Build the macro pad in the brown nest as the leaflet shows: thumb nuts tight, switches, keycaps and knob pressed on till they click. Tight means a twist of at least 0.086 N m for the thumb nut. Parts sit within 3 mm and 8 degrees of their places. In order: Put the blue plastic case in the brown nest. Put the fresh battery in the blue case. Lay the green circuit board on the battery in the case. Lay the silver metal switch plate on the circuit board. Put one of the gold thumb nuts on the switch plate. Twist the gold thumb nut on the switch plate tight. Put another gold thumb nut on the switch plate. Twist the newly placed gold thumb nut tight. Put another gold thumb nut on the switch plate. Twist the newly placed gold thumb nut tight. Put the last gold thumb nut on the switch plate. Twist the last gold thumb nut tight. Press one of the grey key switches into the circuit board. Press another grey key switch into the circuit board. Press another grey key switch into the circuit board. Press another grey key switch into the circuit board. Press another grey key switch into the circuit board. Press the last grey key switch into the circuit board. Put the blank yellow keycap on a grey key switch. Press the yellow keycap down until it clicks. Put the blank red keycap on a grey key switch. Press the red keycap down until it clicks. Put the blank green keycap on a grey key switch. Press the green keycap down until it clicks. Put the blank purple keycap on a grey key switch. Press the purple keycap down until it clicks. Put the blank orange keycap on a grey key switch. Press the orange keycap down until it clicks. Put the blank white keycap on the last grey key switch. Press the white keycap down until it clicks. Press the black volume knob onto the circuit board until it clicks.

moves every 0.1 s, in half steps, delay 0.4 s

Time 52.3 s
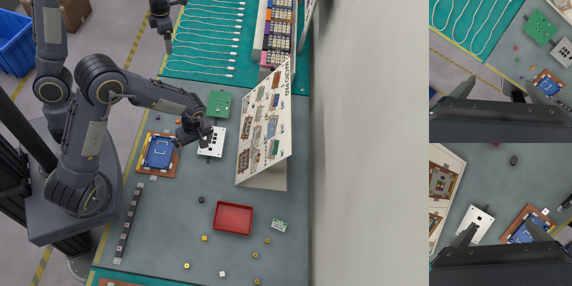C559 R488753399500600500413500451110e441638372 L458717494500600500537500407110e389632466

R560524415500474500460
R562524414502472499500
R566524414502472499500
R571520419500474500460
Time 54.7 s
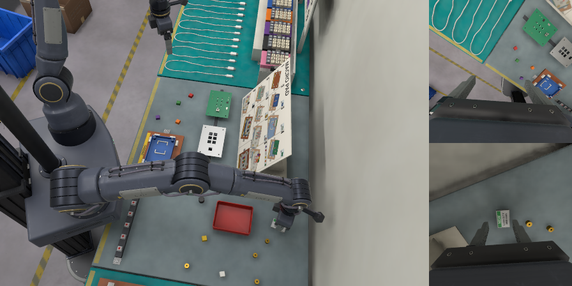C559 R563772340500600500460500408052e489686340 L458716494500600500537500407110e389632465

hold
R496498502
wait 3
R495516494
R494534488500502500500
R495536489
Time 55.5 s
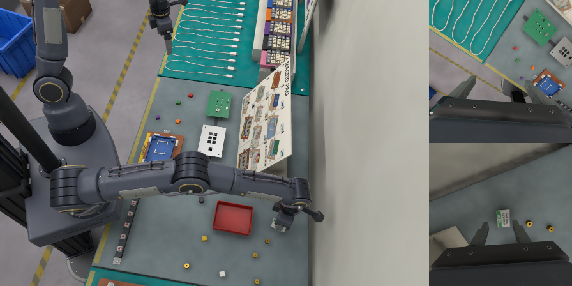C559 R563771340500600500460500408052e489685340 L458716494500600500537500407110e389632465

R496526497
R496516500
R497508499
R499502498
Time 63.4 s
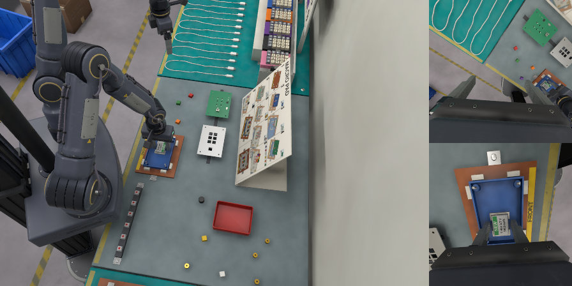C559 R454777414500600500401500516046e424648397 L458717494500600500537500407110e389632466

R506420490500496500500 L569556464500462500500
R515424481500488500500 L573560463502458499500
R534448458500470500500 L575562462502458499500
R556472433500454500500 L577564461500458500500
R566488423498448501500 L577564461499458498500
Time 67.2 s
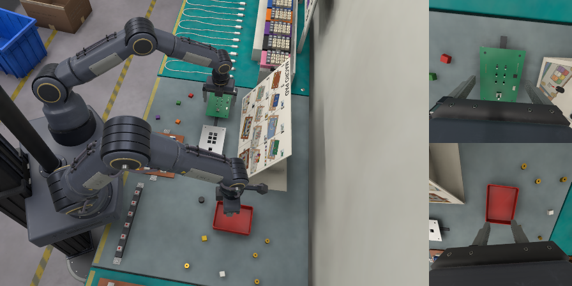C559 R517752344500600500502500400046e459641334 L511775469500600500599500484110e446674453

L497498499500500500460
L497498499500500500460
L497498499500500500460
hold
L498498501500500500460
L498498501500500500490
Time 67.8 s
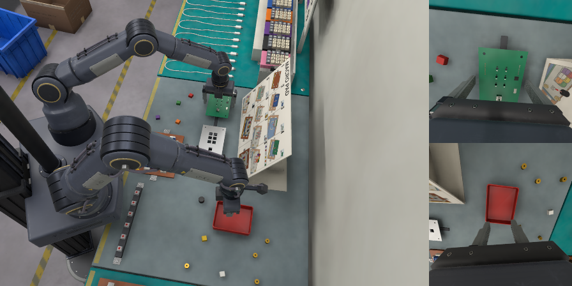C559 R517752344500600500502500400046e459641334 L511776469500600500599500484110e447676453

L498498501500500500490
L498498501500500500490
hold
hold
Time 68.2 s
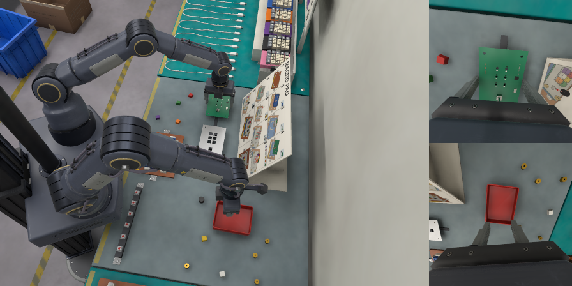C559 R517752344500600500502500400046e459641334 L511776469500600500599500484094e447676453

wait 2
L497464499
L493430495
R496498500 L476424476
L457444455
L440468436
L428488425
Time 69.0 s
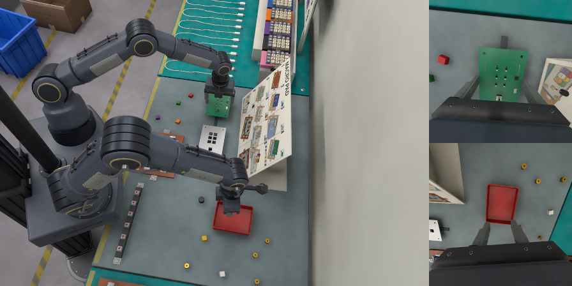C559 R517752344500600500502500400046e459641334 L511776469500600500599500484094e446674453

L422498419
L425500419
L423500416
L423498420
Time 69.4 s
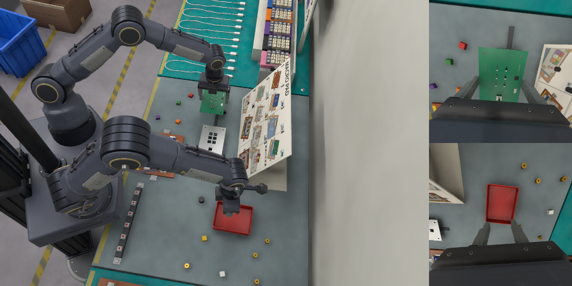C559 R517752344500600500502500400046e459641334 L503762460500600500599500484094e439660448

R498498501 L423498420
L422498419
L424498418
L426498421
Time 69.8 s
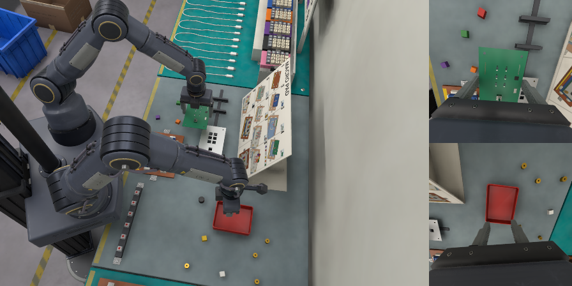C559 R517752344500600500502500400046e459641334 L487762443500600500599500484094e430648439

L422498419
L425500419
L439510434
L453518452
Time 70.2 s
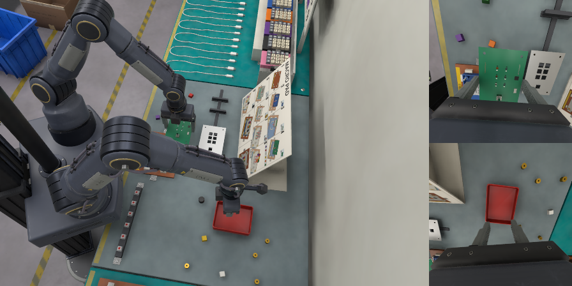C559 R517752344500600500502500400046e459641335 L471762425500600500599500484094e422641429

L474520475
L489516492
L497510499
hold
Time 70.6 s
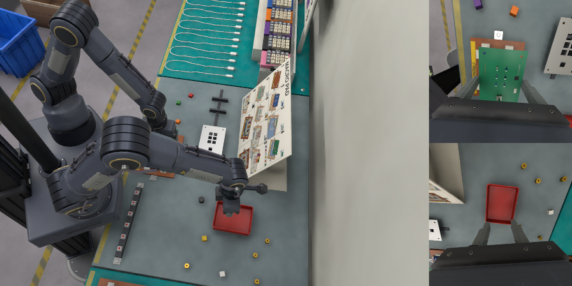C559 R517752344500600500502500400046e459641335 L456763408500600500599500484094e415638418

hold
hold
hold
hold
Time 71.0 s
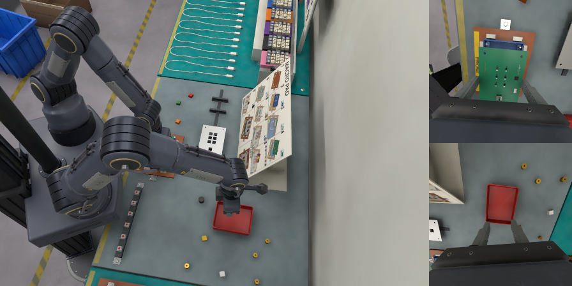C559 R517752344500600500502500400046e459641335 L453766405500600500599500484094e416639415

hold
L499508516
L501516529
L501522524
L500522509
L498520501
L498514501
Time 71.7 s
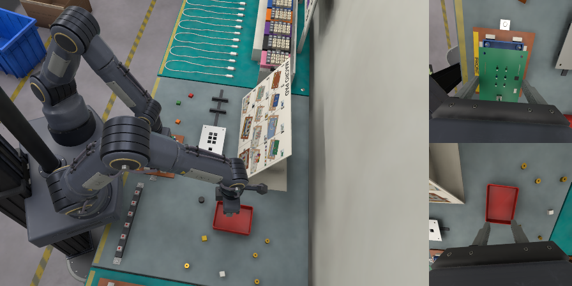C559 R517752344500600500502500400046e459641335 L453767406500600500599500484094e417639416

L496514502
L498512501
L498506501
hold
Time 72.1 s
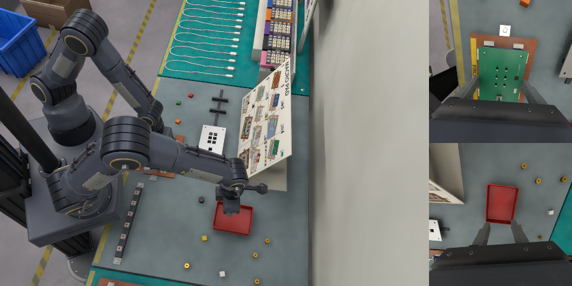C559 R517752344500600500502500400046e459641335 L453772409500600500599500484094e421642416

hold
hold
hold
L497500499500500500515
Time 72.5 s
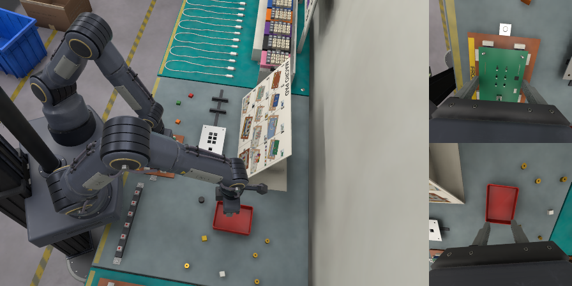C559 R517752344500600500502500400046e459641335 L453775409500600500599500484094e423644416

hold
hold
hold
hold
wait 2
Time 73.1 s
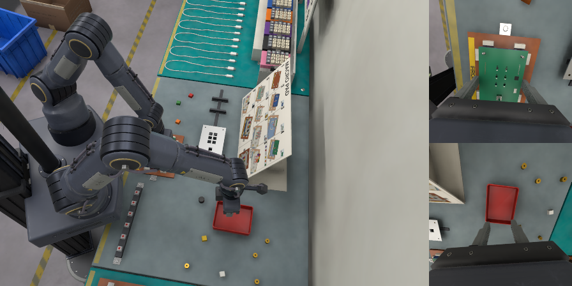C559 R517752344500600500502500400046e459641335 L453775409500600500599500484094e423644416

hold
L499464503
L505432504
L532436510
L565458518
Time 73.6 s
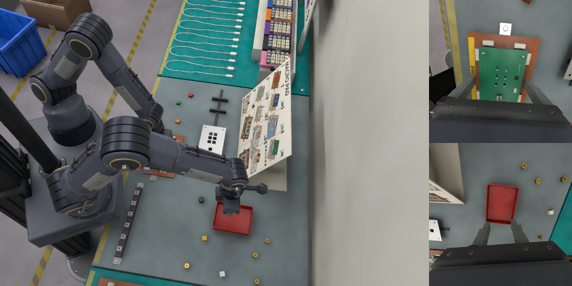C559 R517752344500600500502500400046e459641335 L453775409500600500599500484109e423644416

L590478526
L599492530
L600498529
L602500528
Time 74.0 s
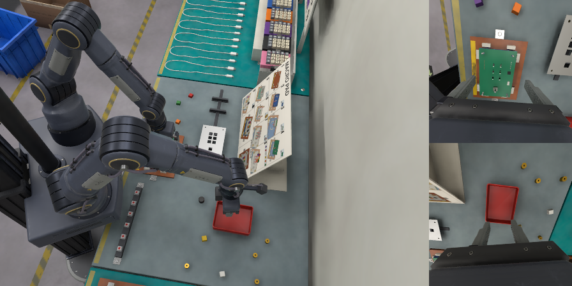C559 R517752344500600500502500400046e459641335 L458763410500600500599500484109e417639419

L598500528
L598500528
L583508522
L565518518
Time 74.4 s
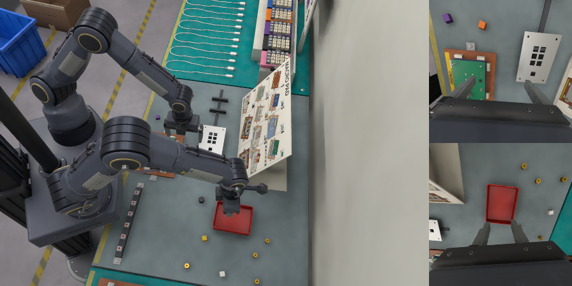C559 R517752344500600500502500400046e459641335 L480762416499600500599501484109e426645423

L535522511
L511520503
L500510500
hold
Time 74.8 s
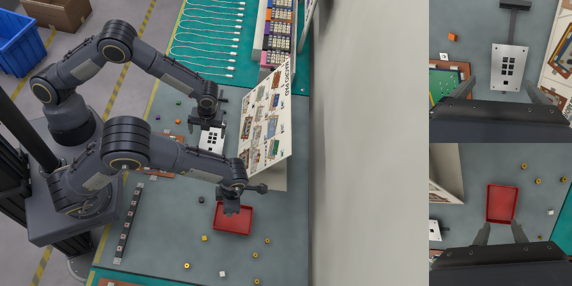C559 R517752344500600500502500400046e459641334 L500763422499600500599501484109e437656425

hold
hold
hold
hold
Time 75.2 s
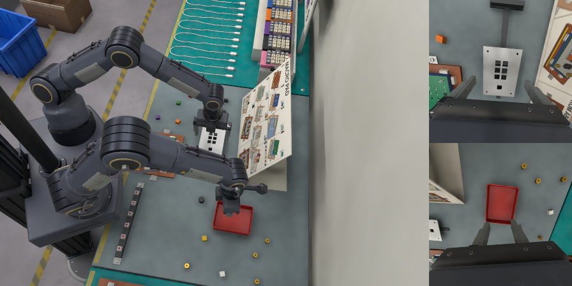C559 R517752344500600500502500400046e459641334 L504767422500600500599500484109e441661426

hold
L497498504
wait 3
L496518502
L497534504
L497538504
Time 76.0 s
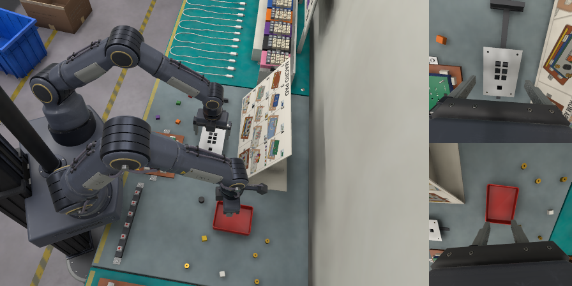C559 R517752344500600500502500400046e459641334 L504767423500600500599500484109e441661426

L498532501
L498522501
L498514501
L498506501
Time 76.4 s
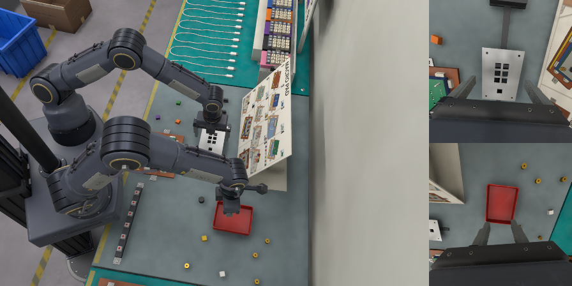C559 R517752344500600500502500400046e459641334 L504772423500600500599500484109e442663426

L498504501
hold
hold
L496498500500500500460
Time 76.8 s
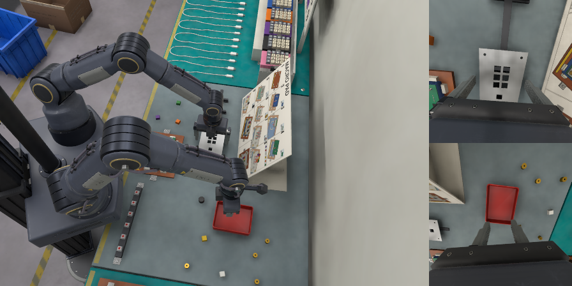C559 R517752344500600500502500400046e459641334 L504776423500600500599500484109e444666426

L496498500500500500460
L498498501500500500460
hold
hold
L498498501499500498460
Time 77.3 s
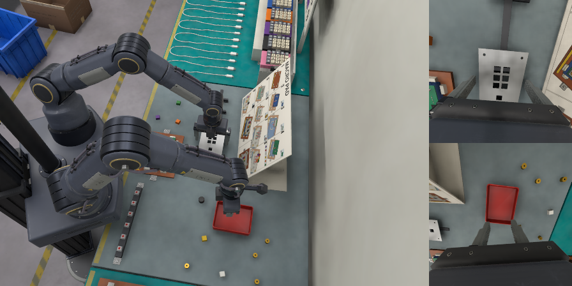C559 R517752344500600500502500400046e459641334 L504777423500600500599500484109e444667426

L498498501499500498490
L496498502500500500490
L496500502500500500490
hold
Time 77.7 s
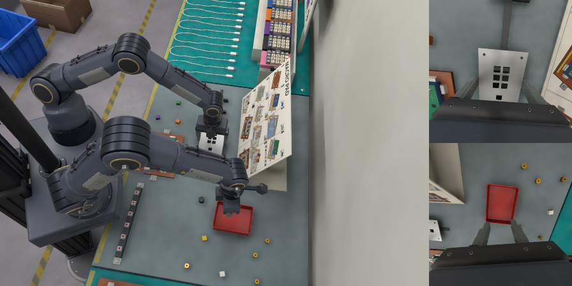C559 R517752344500600500502500400046e459641334 L504777423500600500599500484095e444667426

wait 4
L498466501
L495436498
L478424493
L458438488
L434462477e458448497
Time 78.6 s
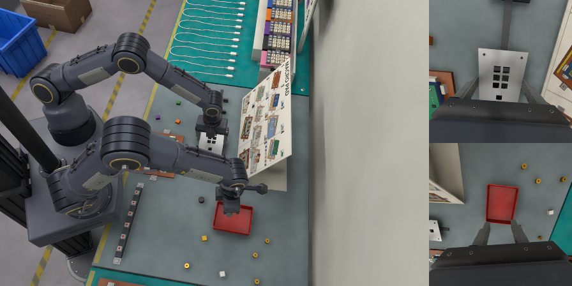C559 R517752344500600500502500400046e459641334 L504777423500600500599500484094e444666426

L413486471
L402498467
L403498469
L403498469
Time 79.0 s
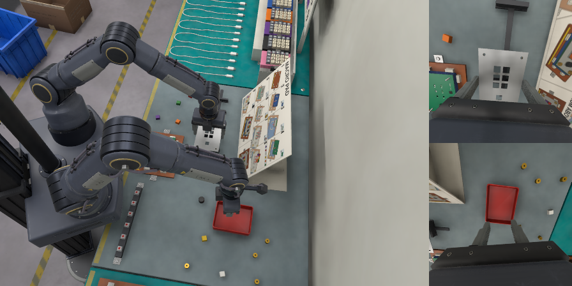C559 R517752344500600500502500400046e459641334 L499763422500600500599500484094e437656425

L402498467
L405498468
L411500471
L426508478
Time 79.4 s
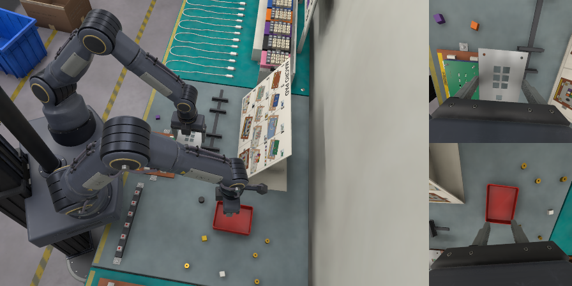C559 R517752344500600500502500400046e459641334 L480762415501600500599499484094e427645423

L446514483
L470514490
L487514497
hold
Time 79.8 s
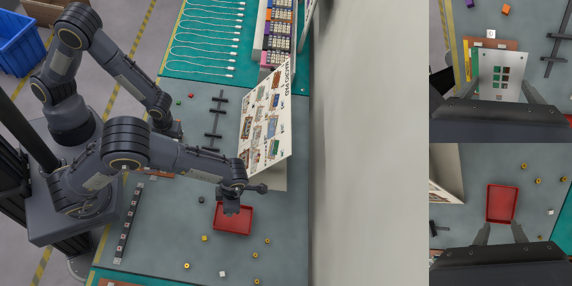C559 R517752344500600500502500400046e459641335 L460762408501600500599499484094e416638418

L498502501
hold
hold
hold
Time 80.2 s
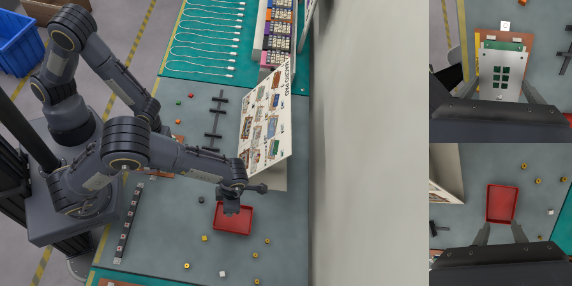C559 R517752344500600500502500400046e459641335 L453765405500600500599500484094e415638416

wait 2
L501504515
L503512528
L501518524
L499520512
L497522504
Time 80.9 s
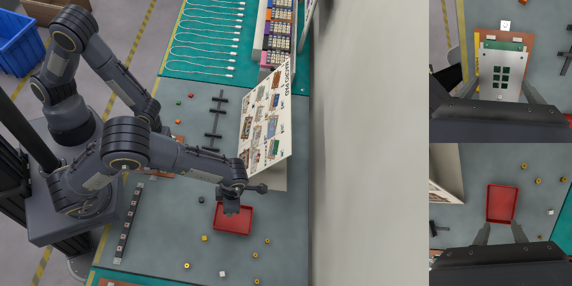C559 R517752344500600500502500400046e459641335 L453766405500600500599500484094e415638416

L498522501
L498520501
L498516501
hold
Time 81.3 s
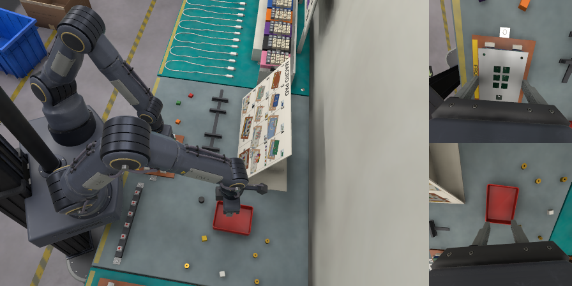C559 R517752344500600500502500400046e459641335 L453770409500600500599500484094e419640418

hold
hold
L498500501500500500515
hold
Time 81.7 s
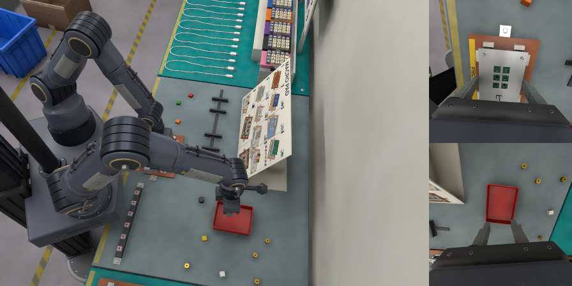C559 R517752344500600500502500400046e459641335 L453774409500600500599500484094e423643417

hold
hold
hold
hold
hold
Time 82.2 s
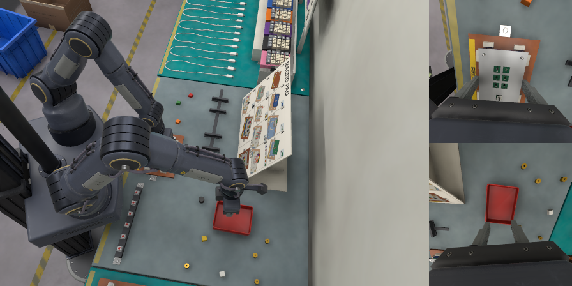C559 R517752344500600500502500400046e459641335 L453774409500600500599500484094e423644417

hold
R526506485498462501484 L498462501
R557516466498422501500 L498428505
R568520458500406500500 L499426530500506500500
R572520456500400500500 L502440560500514500500
R576520454500396500500 L504462590500520500500
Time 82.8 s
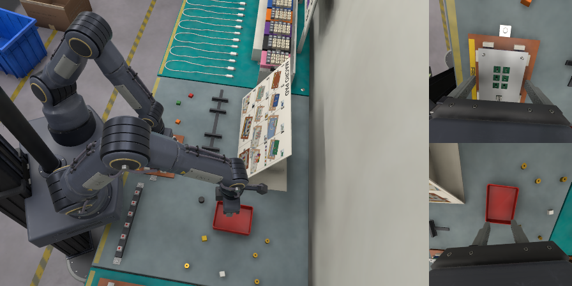C559 R517752344500600500502500400046e459641335 L453774409500600500599500484109e423644416

R574522455500398500500 L505482605500526500500
R572526456501400497500 L506490612502526499500
R567534459501408497500 L506490612502526499500
R546544472499434498500 L506488612500526500500
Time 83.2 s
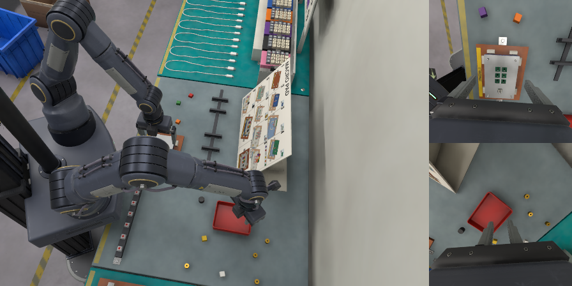C559 R532756336499600500563500422030e469651328 L454760416500600500598500479109e412635425

R524552485499464498500 L506488612500526500500
R507542496499484498500 L506490612502526499500
R500526500 L506490612502526499500
R498510501 L506490612500526500500
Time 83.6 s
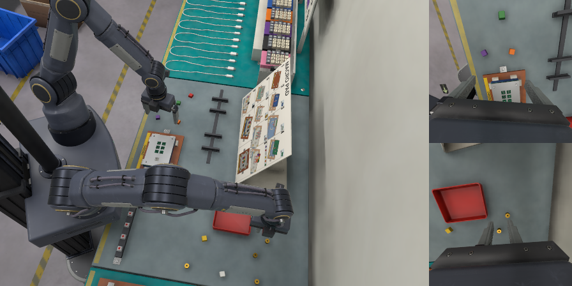C559 R548762326499600500599501485030e479666321 L456757439501600500592499460109e410634441

L506488612500526500500
L505490605502524499500
L504490599502524499500
R498498501 L503492575500518500500
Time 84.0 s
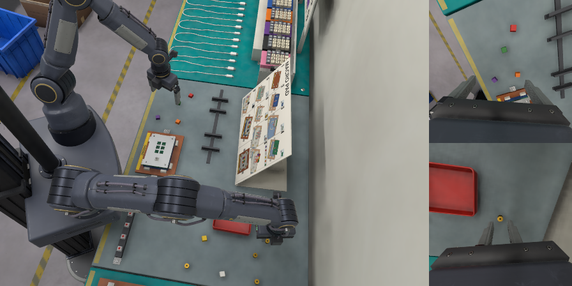C559 R551771324500600500600500503030e483674320 L457754463501600500582499443109e407635456

L501496551500512500500
L501498524
L501498506502502499500
hold
